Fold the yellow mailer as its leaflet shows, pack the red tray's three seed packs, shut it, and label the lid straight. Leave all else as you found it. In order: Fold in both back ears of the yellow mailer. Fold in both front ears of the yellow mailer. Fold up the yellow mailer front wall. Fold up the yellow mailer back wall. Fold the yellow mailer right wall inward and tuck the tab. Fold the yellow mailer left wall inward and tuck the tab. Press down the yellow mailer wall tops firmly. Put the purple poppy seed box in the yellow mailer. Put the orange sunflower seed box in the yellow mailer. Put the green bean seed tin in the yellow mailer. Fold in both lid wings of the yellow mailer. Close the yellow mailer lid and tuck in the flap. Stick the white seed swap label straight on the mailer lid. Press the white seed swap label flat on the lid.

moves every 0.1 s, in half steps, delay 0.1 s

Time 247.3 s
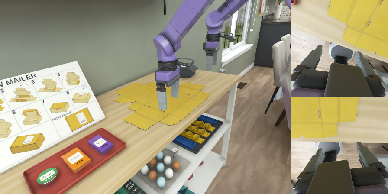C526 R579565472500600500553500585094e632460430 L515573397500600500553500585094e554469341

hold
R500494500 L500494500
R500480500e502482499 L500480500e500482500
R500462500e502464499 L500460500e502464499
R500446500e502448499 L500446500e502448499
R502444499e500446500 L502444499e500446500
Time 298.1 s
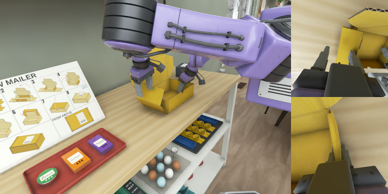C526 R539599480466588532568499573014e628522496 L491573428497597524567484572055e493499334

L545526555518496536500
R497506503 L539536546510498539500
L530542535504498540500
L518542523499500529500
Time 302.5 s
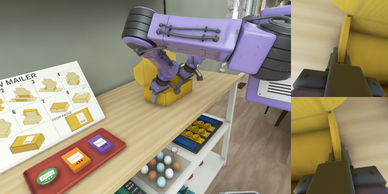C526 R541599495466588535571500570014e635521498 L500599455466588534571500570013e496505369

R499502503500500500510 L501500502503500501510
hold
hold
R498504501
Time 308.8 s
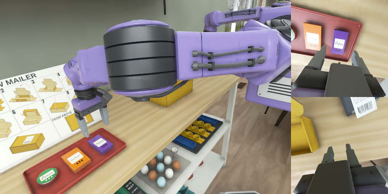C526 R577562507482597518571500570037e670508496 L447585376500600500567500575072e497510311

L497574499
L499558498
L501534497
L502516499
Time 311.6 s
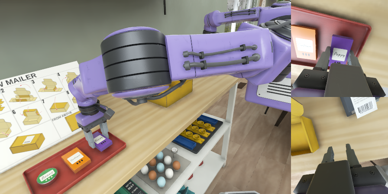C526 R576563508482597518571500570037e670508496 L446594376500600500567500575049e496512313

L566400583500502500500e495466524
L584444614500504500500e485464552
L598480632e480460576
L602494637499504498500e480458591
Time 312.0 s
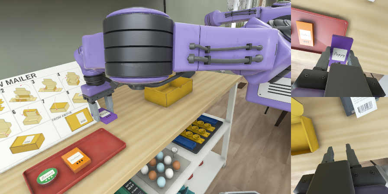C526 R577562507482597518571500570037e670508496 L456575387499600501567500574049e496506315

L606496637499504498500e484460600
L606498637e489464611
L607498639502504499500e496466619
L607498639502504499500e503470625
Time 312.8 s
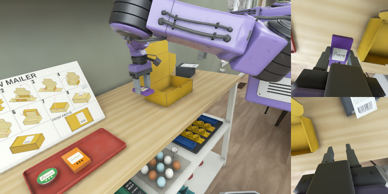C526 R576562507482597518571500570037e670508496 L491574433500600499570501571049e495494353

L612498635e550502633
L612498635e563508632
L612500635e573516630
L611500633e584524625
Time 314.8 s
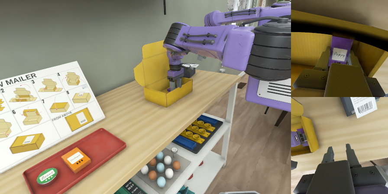C526 R577563508482597518571500570037e670508496 L534601483500600500571500570049e526517405

hold
hold
L502470499
L502420499
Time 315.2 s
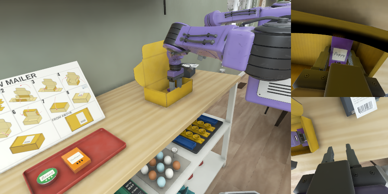C526 R577563508482597518571500570037e670509496 L534601483500600500571500570055e526517405

L496372495
L491350489e479414472
L471370462e461418454
L442416429e433434429
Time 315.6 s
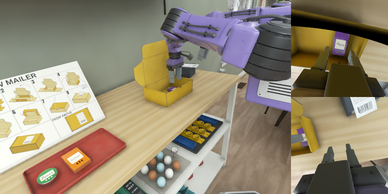C526 R577563508482597518571500570037e670508496 L533581483500600501571499570055e524506402

L412462396e413446402
L398488378e407460390
L393498372e413474383
L395500371e424480378
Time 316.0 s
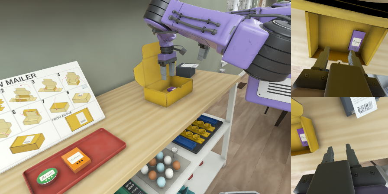C526 R576563508482597518571500570037e671509496 L519574467500600501571499570055e512496388

L397502370e434490376
L396500373e445494376
L395502371e454502376
L395502371e464508374
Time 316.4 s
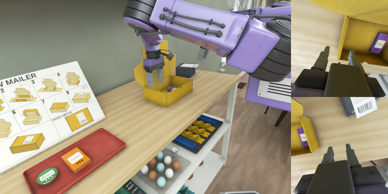C526 R577563508482597518571500570037e671508496 L502573446500600501571499570055e499494368

L395502371498498501503e473514375
L397502370e481520378
L397502370498496501503e488524381
L399502369e495528387
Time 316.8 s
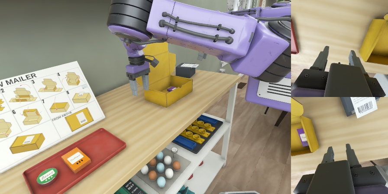C526 R576563508482597518571500570037e671509496 L484573425500600501570499571060e494495347

L397502370497496499504e502532393
L397502370e509532398
L396502368498498501504e513534408
L399502369498498501500e516536415
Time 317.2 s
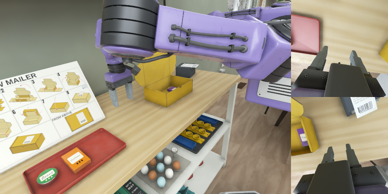C526 R576563507482597518571500570037e671508496 L467573404500600501569499572069e493500328

L398502367498498501504e518536425
L396502368498496501500e517534438
L396502368498496501504e516532450
L397502370498496501500
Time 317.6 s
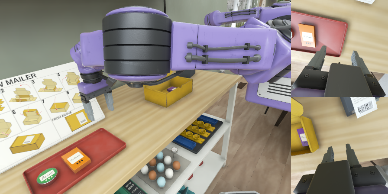C526 R577563507482597518571500570037e671509496 L449573383500600501568499573077e496506315

L404518378498498501503
L414546391498498501500
L436556416498498501503
L464544450
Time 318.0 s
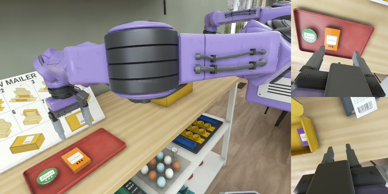C526 R577563507482597518571500570037e671508496 L434577363500600501567499574083e497510310

L484520478
hold
hold
hold
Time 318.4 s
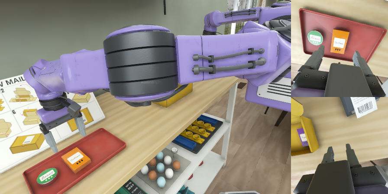C526 R577563508482597518571500570037e670508496 L430581359500600500567500574082e497511310

hold
L499532498
L499564498500500500497
L499588498
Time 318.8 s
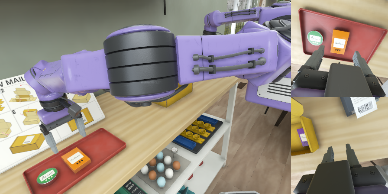C526 R577563507482597518571500570037e670508496 L430583359500600500567500574081e497511310

L497588499500500500497
L497574499
L499558498
L501534497
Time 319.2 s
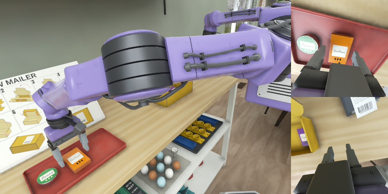C526 R576563508482597518571500570037e670508496 L430599359500600500567500575076e495514315

hold
hold
L500500500500500500497
hold
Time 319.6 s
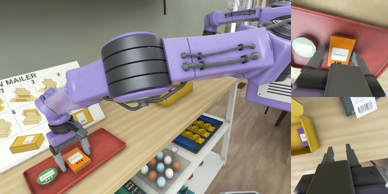C526 R577563508482597518571500570037e670508496 L430601359500600500567500574076e495514315

L500500500500500500497
hold
L500500500500500500497
hold
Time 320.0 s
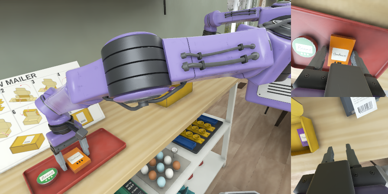C526 R577563508482597518571500570037e670508496 L430601359500600500567500574067e495514315

L500500500500500500497
hold
L502500499500500500497
hold
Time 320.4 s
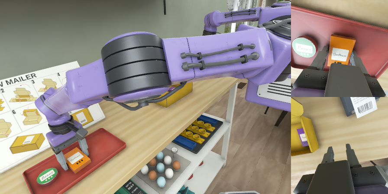C526 R576563508482597518571500570037e670508496 L430601359500600500567500574061e495514315

L500498500500500500497
hold
L500498500500500500497
L501500502
L500500500500500500497
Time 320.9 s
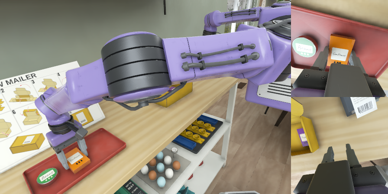C526 R576563508482597518571500570037e670508496 L430601359500600500567500574057e495514315

L500500500
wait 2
L500446500e507496482
L504392505
L516354522
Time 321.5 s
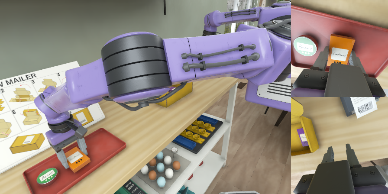C526 R576563508482597518571500570037e670508496 L430594359500600500567500575057e496514313

L538358543
L563398577500502500500
L584442605
L597478626500504500500e491478525
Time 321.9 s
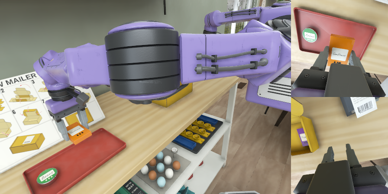C526 R577563507482597518571500570037e670508496 L437576366500600501567500574057e498510309

L604492632e485476541
L607498633499504498500e483472553
L608498632e481468567
L608498632
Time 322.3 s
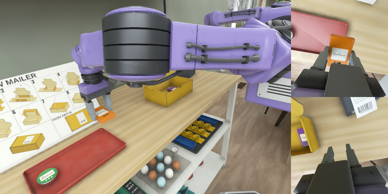C526 R576563507482597518571500570037e670509496 L454574388499600500568501573057e496506315

L607498633502502499500
L607498633502504499500
L607498635e494464607
L607498635e497474616
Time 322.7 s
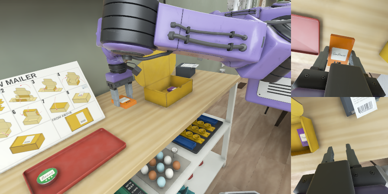C526 R576563507482597518571500570037e670508496 L474574412500600500570501572057e493498334

L607500635502502499500e505478619
L605500634e515480626
L606500635502502499500e523484631
L604500636e533492634
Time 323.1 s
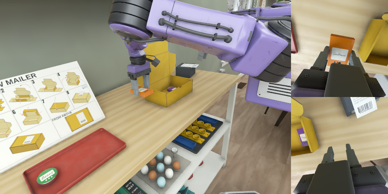C526 R576563508482597518571500570037e670509496 L489574432499600500570501571057e494495349

L604500636502502499500e542500634
L600506631e549510629
L590518620e552520621
L565552587e539536592
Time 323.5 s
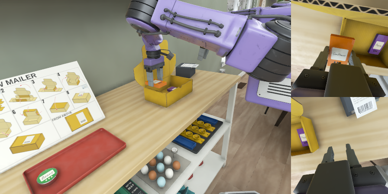C526 R577563508482597518571500570037e670509496 L506574454500600499571501570057e501494371

L537588552e522550562
L515616520e506564539
L502622506
L500604500
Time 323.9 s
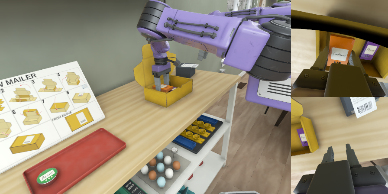C526 R577563508482597518571500570037e670508496 L513588462500600499571500570057e506501384

L500576500
L500542500
L500520500
hold
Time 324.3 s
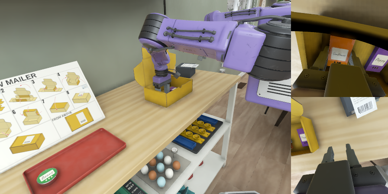C526 R577563508482597518571500570037e670508496 L513601463500600500571500570057e506509387

hold
hold
hold
L500500500500500500506
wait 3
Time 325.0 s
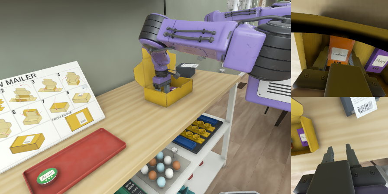C526 R577563508482597518571500570037e670508496 L513601463500600500571500570057e506509387

hold
hold
L500470500
L500418500e496456480
L495368493e493432468
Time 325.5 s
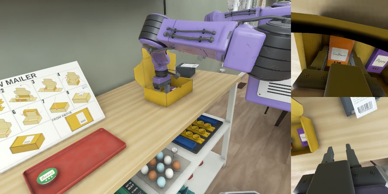C526 R577563508482597518571500570037e670508496 L513601462500600500571500570063e506509387

L488346483e493420457
L470370454e481430436
L441418418e463454409
L416466386e451476384
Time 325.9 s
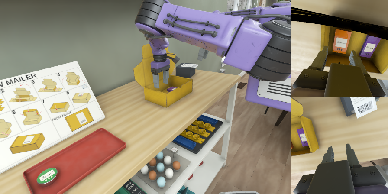C526 R577563508482597518571500570037e670508496 L511578460500600501571500570063e505497380

L400492367497504499500e449494370
L397500361499512498500e455504365
L397500361498522501500e463516363
L398500363498536501500e473526366
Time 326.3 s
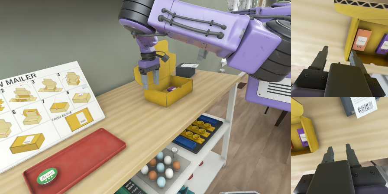C526 R576563507482597518571500570037e670508496 L496574441500600501572499569063e496494360

L397502366498548501500e482536371
L393502365498558501504e491540378
L391502366498562501500e500542383
L391502366498564501503e506544393
